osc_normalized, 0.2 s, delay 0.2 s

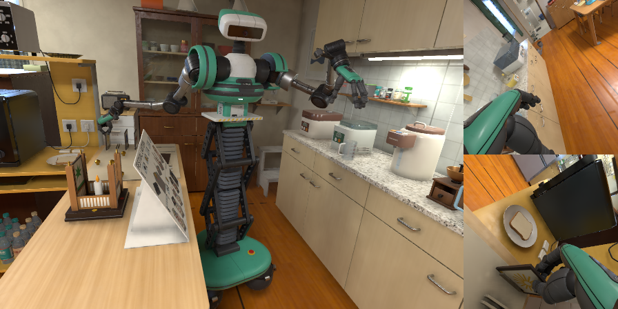R -510 -600 947, -37 10 -93, -25 -97 0, 1, tips 15 37 124, 24 53 125, 7 53 125, -10 40 63, -21 39 57. L 535 167 1268, 0 0 -100, -100 0 0, 96, tips 15 12 123, 21 -106 124, 4 -106 125, -13 -107 122, -28 -104 102. Base. Camera 1201 -677 1367, -83 46 -32, 47 88 6

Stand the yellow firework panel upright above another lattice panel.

[0.000, 0.002, 0.118, 0.000, 0.000, 0.000, 1.00, 0.000, 0.000, 0.000, 0.000, 0.000, 0.000, 0.000, 0.000, 0.000, 0.000, 0.000, -0.009, -0.001, -0.001, -0.006, 0.000, 0.000, 0.000, 0.000, 0.000, 0.000, -1.00, 0.000, 0.000, 0.000, 0.000, 0.000, 0.000, 0.000, 0.000, 0.000, 0.000, 0.000, 0.000, 0.000, 0.000, 0.000, 0.000, 0.000, 0.000]
